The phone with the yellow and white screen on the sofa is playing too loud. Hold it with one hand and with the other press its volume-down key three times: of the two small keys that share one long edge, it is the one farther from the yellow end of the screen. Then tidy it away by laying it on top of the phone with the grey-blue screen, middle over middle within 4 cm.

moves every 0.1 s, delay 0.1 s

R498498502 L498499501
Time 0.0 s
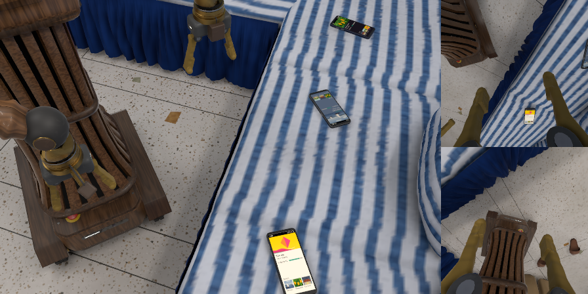C553 R429670344500600501410500455100e368567341 L494646420499600500590501544100e496514427

L500499502
hold
Re501510503 Le494504488
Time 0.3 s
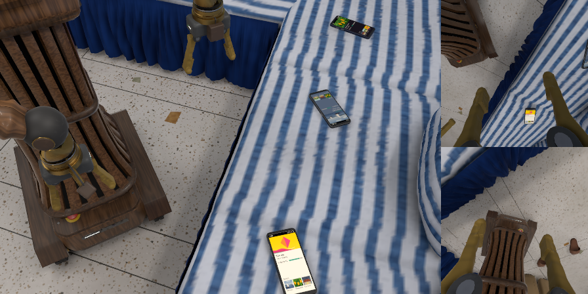C553 R429670344500600501410500455100e368567341 L494646420500600500590501544100e495514427

L500499502
Re500511501 Le492503489
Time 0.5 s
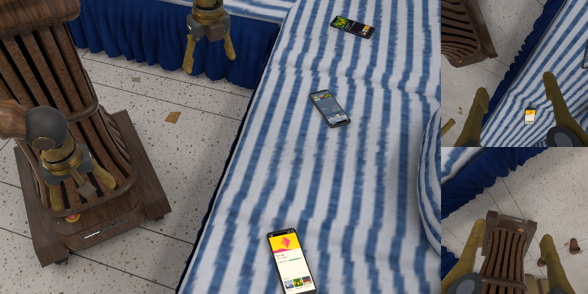C553 R429670344500600501410500455100e368567341 L494646420500600500590500544100e495514427

Re500511500 Le490503488
Re500512500 Le488504488
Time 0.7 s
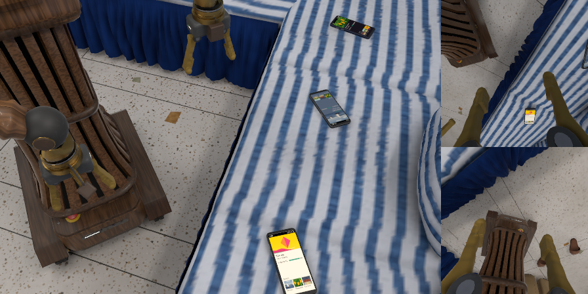C553 R429670344500600501410500455100e368567341 L494645420499600500590501544100e495514427

Re500512499 Le487503487
Re499512499 Le487504487
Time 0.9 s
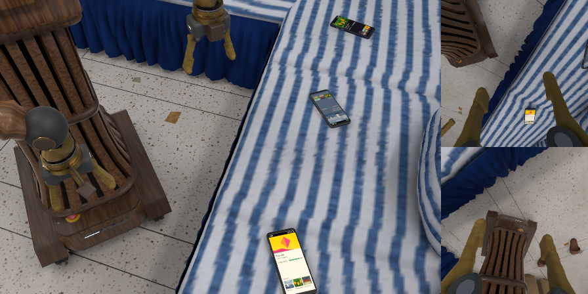C553 R429670344500600501410500456100e368568340 L494646420500600500590500544100e494514428

R499498501e499513499 Le486504488
Re499514499 L500499502e485504488
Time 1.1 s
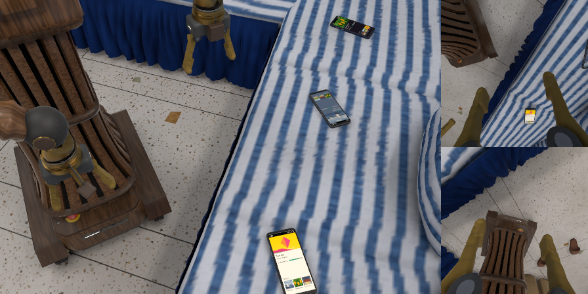C553 R429670344500600501410500455100e367568340 L494645420500600500590501544100e492514428

Re498514498 Le483505489
Re498515498 Le482505489
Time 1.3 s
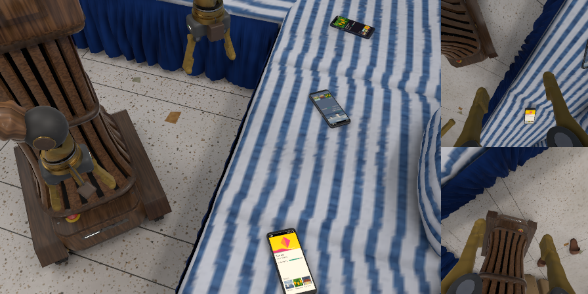C553 R429670344500600501410500455100e367569339 L494645420499600500590501544100e491514428

Re498515498 Le481506489
Re498516498 Le480506490
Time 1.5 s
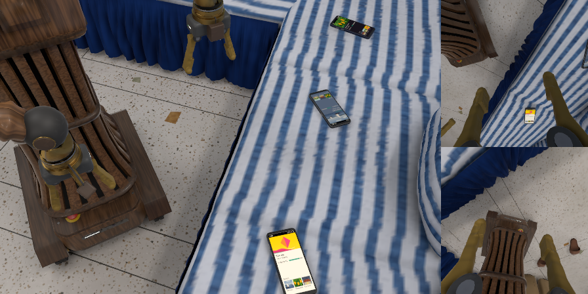C553 R429670344500600501410500456100e366570338 L494645420499600499590501544100e488514429

Re498516498 Le480507491
Re498517498 Le479508492
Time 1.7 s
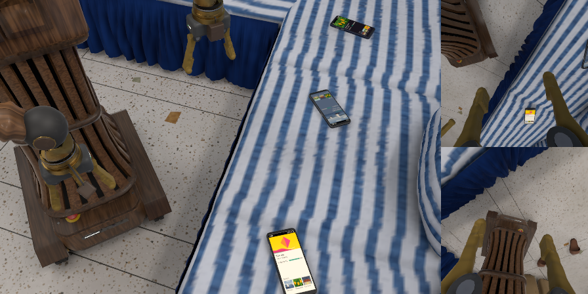C553 R429670344500600501410500455100e366571337 L494645420500600500590500544100e485515429

Re498517498 Le478509492
Re498518498 L500499502e478510493
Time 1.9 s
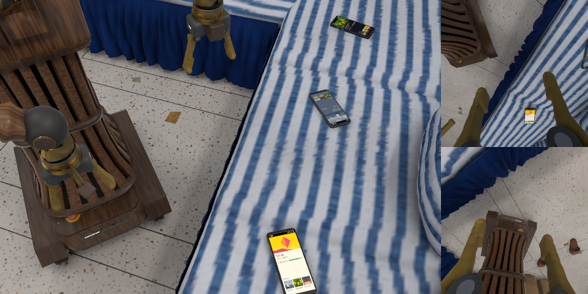C553 R429670344500600501410500455100e365573337 L494645420500600500590500544100e482515430

Re498518499 Le478511493
Re498518499 Le478512493
